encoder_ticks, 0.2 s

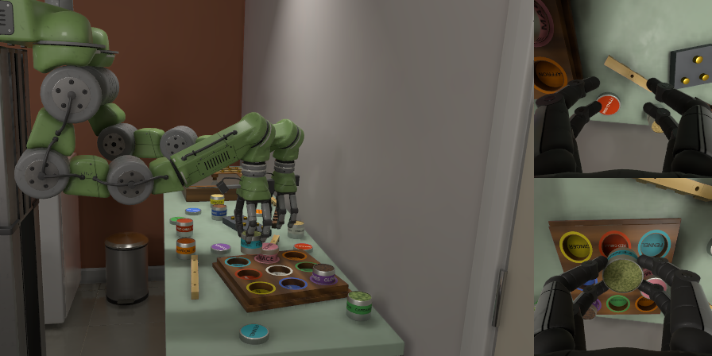R joints -8 -21 90 47 111 157 20, 480 -141 126, 0 0 -100, -17 99 -1, 36, tips 19 -26 146, 18 26 146, -18 26 146, -18 -27 146. L joints -15 25 54 25 46 -134 -18, 608 77 95, -2 7 -100, -15 99 8, 58, tips 19 37 146, 18 -37 147, -18 -37 146, -18 37 146. Torso joints 722. Base. Camera 244 -1271 515, 23 95 -21, 97 -22 4
1954,1814,3073,2583,3317,3838,2276,36,19,-26,146,18,26,146,-18,26,146,-18,-27,146,1880,2332,2663,2331,2571,519,1848,58,19,37,146,18,-37,147,-18,-37,146,-18,37,146,722,0,0,2048

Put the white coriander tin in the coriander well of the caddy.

1874,1801,3061,2613,3295,3862,2340,21,18,-18,144,18,13,143,-18,14,143,-18,-13,142,1942,2399,2576,2333,2548,573,1754,58,19,37,146,18,-37,147,-18,-37,146,-18,37,146,722,0,0,2048
